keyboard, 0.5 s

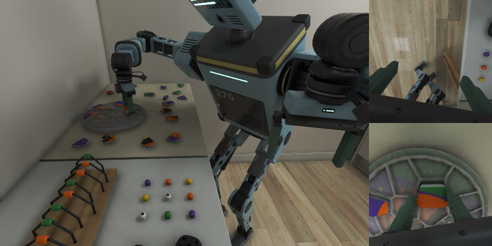R -259 384 862, 0 100 1, 56 1 -83, 53. L 234 238 312, 0 100 0, -98 0 20, 110. Base. Camera 439, 1 48 88, 100 -1 0

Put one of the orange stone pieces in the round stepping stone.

R> d1 f15 w2 x10
